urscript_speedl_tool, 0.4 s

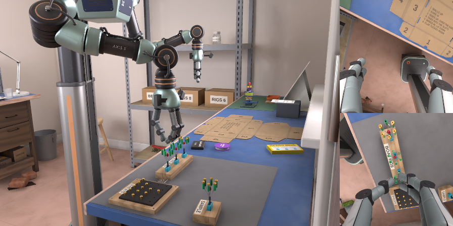R -17 269 868, -1 100 0, 80 1 -60, 8, tips 0 -13 146, 12 11 147, -12 12 146. L 141 180 1608, 0 100 0, -6 0 -100, 126, tips 0 75 145, 12 -74 147, -12 -74 147. Base. Camera 389, -1 22 98, 100 3 0

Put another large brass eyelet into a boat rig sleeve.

speedl(in_tool([-0.190, 0.050, 0.036, -0.01, -0.01, 0.36]), a=5) # right
rq_move(240) # right
set_thumb([0.000, 0.000, 0.000]) # right
set_index([0.000, 0.000, 0.000]) # right
set_middle([0.000, 0.000, 0.000]) # right
speedl(in_tool([0.000, 0.001, 0.000, 0.00, 0.00, 0.00]), a=5) # left
rq_move(0) # left
set_thumb([0.000, 0.000, 0.000]) # left
set_index([0.000, 0.000, 0.000]) # left
set_middle([0.000, 0.000, 0.000]) # left
set_base([0.000, 0.000, 0.000])
